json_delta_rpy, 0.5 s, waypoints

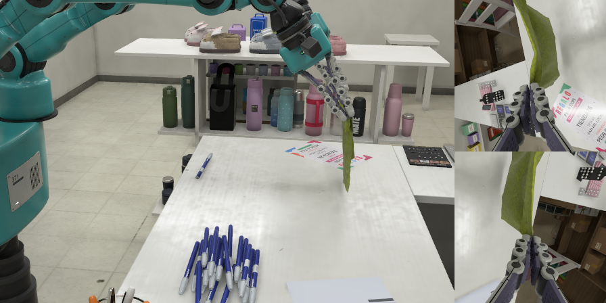R 887 -231 1117, 57 0 -82, 82 0 57, 2. L 888 -58 1120, 54 -33 -77, -82 0 -57, 2. Camera 801 -1243 1402, -12 93 -35, 99 13 1

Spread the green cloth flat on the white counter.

{"right": {"position": {"x": 0.1, "y": 0.0, "z": -0.1}, "grip": 0.02}, "left": {"position": {"x": -0.1, "y": -0.1, "z": 0.1}, "grip": 0.03}}
